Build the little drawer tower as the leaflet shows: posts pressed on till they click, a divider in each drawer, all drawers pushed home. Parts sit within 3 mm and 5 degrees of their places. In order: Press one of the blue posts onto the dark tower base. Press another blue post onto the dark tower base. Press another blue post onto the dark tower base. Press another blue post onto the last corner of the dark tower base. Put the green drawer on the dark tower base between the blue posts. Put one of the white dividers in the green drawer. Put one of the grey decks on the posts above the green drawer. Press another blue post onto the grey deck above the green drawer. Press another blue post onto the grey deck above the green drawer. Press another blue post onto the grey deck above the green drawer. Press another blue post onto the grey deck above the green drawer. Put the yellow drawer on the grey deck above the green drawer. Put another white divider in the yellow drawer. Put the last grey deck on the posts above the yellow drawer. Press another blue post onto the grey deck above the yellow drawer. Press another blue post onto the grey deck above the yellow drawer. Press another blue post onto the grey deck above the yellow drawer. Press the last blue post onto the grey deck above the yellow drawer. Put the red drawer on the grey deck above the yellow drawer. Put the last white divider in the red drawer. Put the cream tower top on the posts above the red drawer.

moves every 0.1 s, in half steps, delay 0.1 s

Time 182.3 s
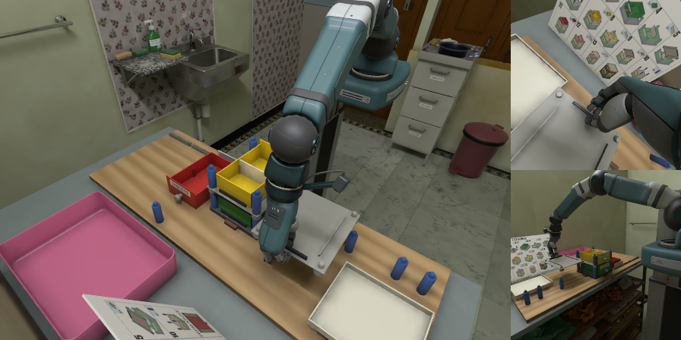C539 R520621344526592530446539425007t515535624i523557625m507557624e557526424

R549442568505502497500
R546444565505502497500
R535456551505500497500
R524470531
R512486514503500497500
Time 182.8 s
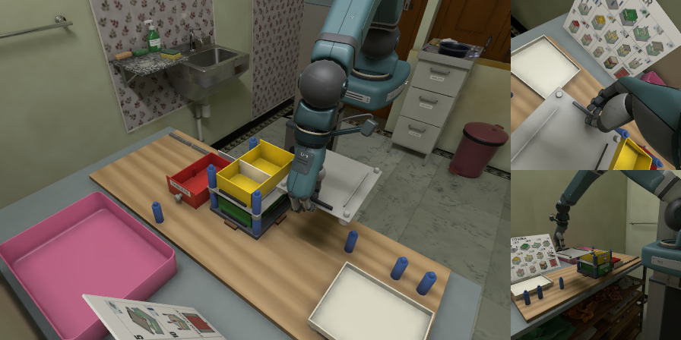C539 R532607362528591531446542427007t515535624i523557625m507557624e566504437

hold
hold
hold
hold
B496500500
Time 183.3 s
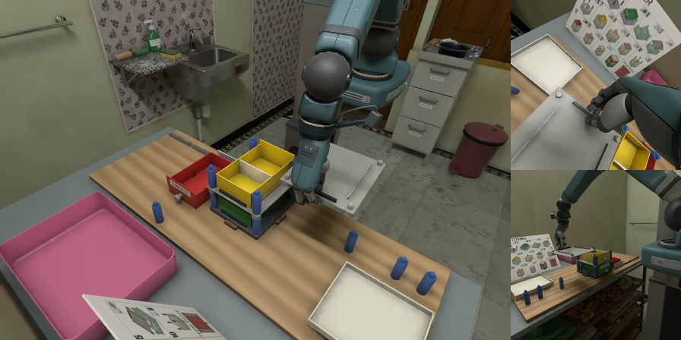C539 R533605364529590533446543428007t515535624i523557625m507557624e567503439

B485500500
B470500500
B456500499
B448500498
B445500498
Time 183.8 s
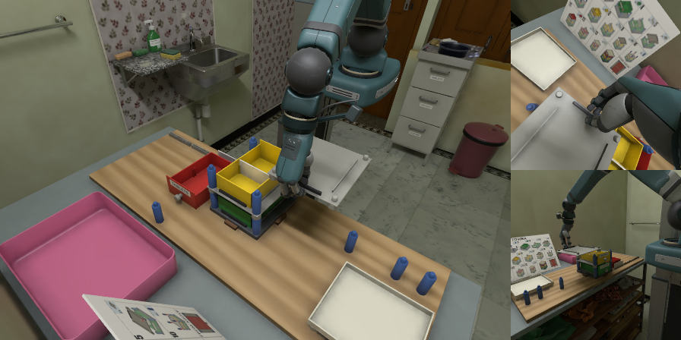C539 R524605371529590533446544428007t515535624i523557625m507557624e557503446

B449500499
B457500499
B470500499
B485500500
hold
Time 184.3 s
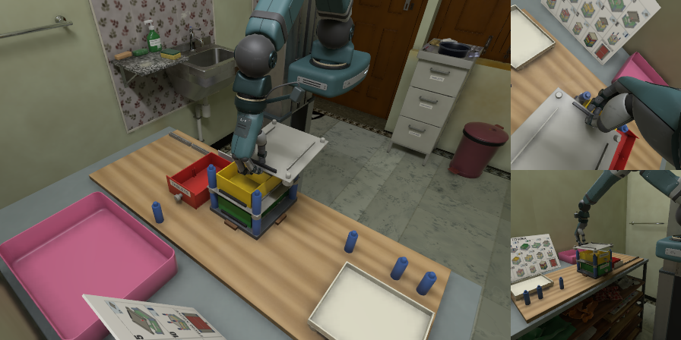C539 R504605386529590532446544428007t515535624i523556625m507557624e537503461

hold
hold
hold
hold
hold
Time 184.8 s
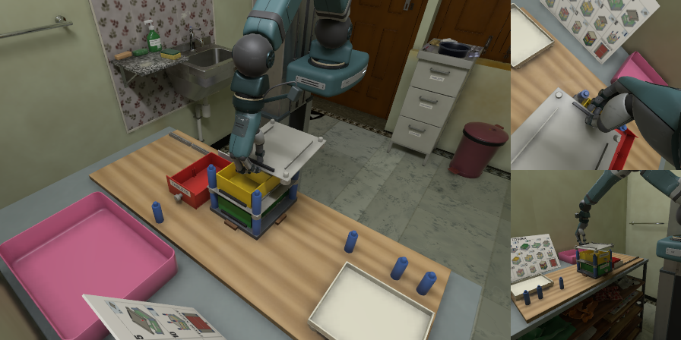C539 R503605387529590533446544428007t515535624i523556625m507557625e537503462

hold
hold
R488500501
R475502500502502500500
R462504497502504500500
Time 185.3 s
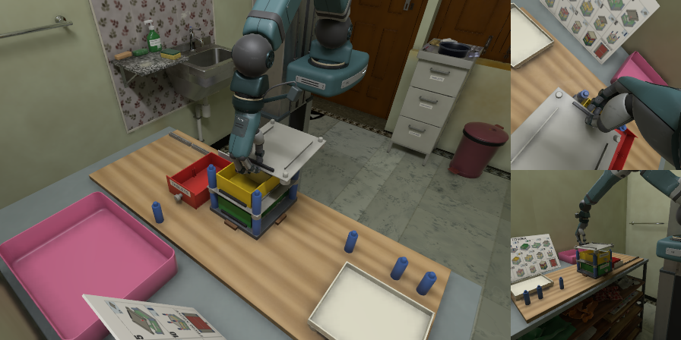C539 R502605387529590533446544428007t515535624i523556625m507557624e536503462

R452506497502506500500t503518493i499493497m499494498
R452506497
R454506497502504500500
R466508494
R479512491
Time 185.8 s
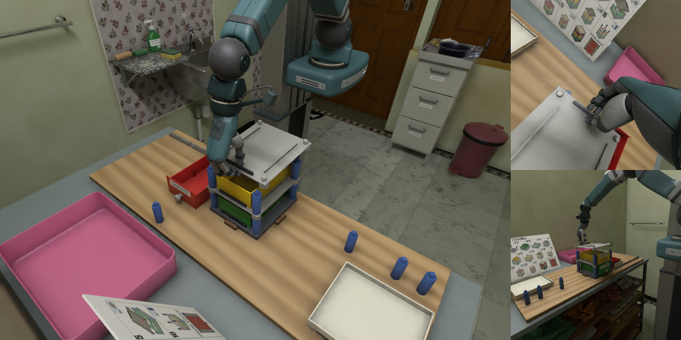C539 R491607386531589533443545431007t515536624i524557625m506557625e530508459

R490508494
hold
hold
R500498500
Rt502516494i499491497
